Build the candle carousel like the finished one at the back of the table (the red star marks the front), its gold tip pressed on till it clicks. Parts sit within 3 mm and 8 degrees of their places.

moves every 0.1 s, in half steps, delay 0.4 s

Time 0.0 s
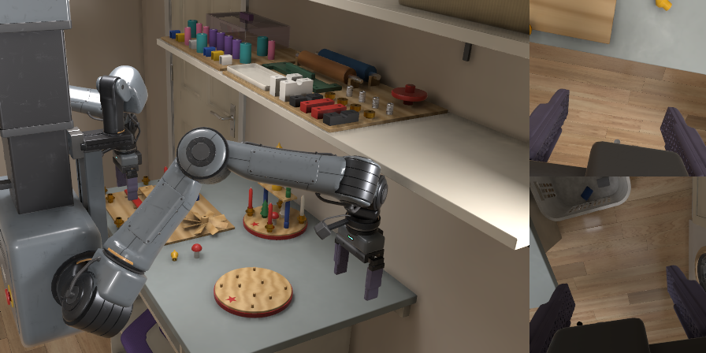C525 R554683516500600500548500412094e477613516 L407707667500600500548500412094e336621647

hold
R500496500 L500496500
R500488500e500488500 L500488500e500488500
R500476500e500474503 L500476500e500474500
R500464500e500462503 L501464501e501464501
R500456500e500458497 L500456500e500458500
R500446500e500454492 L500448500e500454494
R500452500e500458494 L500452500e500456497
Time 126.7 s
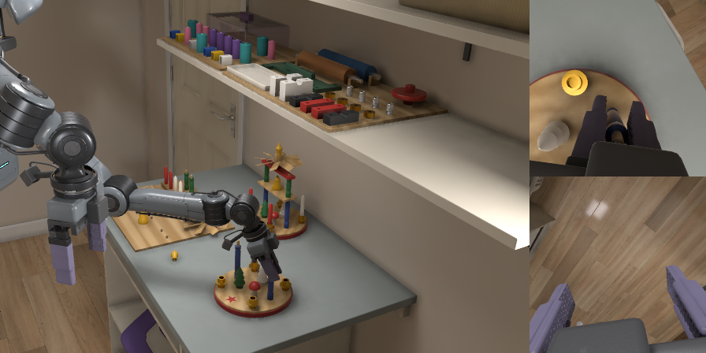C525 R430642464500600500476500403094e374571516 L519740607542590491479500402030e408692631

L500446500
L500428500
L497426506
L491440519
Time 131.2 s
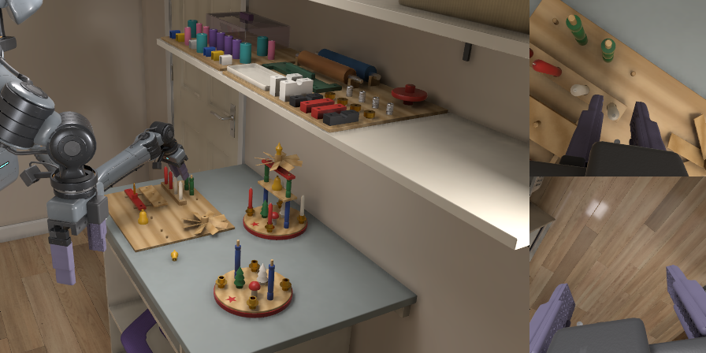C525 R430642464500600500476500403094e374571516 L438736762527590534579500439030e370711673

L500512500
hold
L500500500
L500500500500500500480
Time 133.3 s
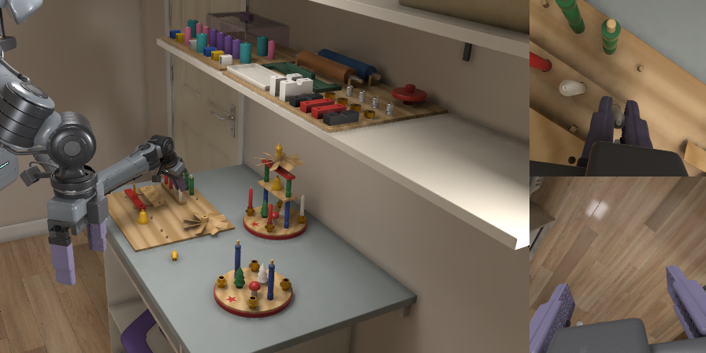C525 R430642464500600500476500403094e374571516 L437747761527590534579500439013e370712670

L534460447497504497497
L549472425497508497497
L556480415497512497497
L558488412497516497497
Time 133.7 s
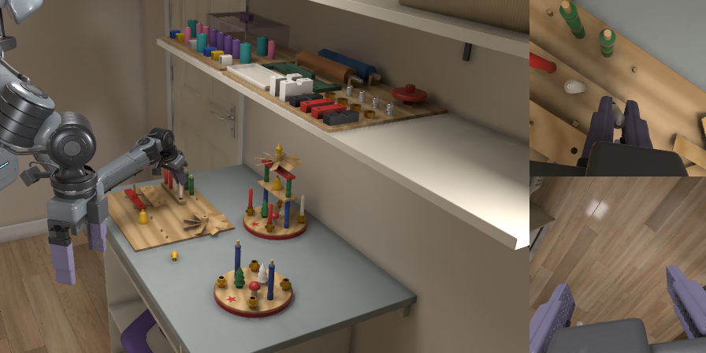C525 R430642464500600500476500403094e374571516 L438741761527590534579500438013e370711672

L560492411499520499497
L560494411500522500497
L558494409500522500497
L558496409500524500497
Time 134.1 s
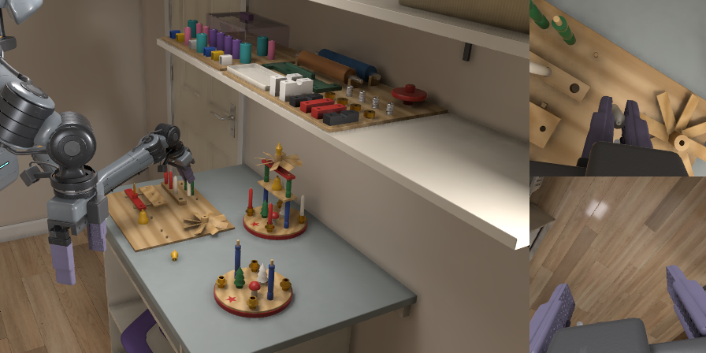C525 R430642464500600500476500403094e374571516 L448732745531590531575497434013e370712668

L558496409500524500497
L558496409500524500497
L560496411500524500497
L560496411500524500497
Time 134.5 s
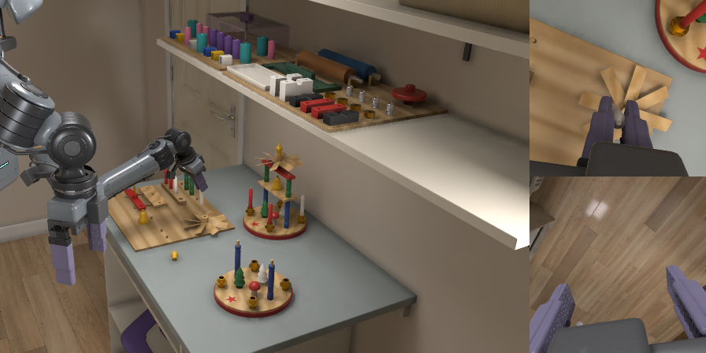C525 R430642464500600500476500403094e374571516 L461731725535590526564497423013e372713663

L558496409500522500497
L558494409500522500497
L557496411500524500497
L557496411500524500497
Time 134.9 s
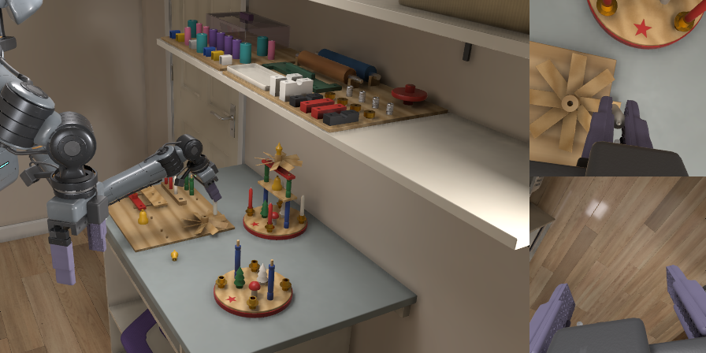C525 R430642464500600500476500403094e374571516 L474730705539590519548498412013e376713659

L556496409500524500497
L558494409503522500497
L558494409503522500497
L557496411501524501497
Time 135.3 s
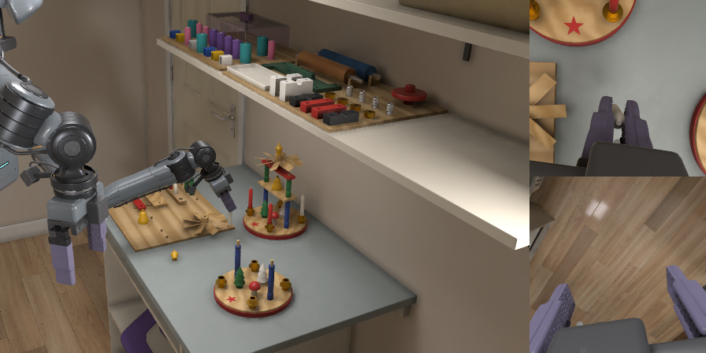C525 R430642464500600500476500403094e374571516 L487729685542590512532498405013e382711655

L557496411500524500497
L557496411501522499497
L557498411503520500497
L557502411503518500497
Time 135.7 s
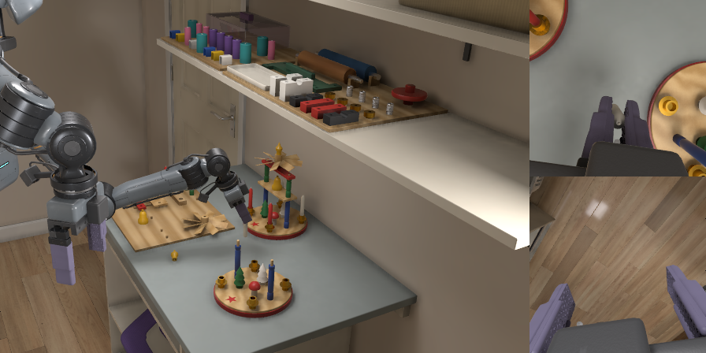C525 R430642464500600500476500403094e374571516 L500728665543590506515500401013e391706650

L557504411500516500497
L553510415499512499497
L547514424496508499497
L537516441497506500497
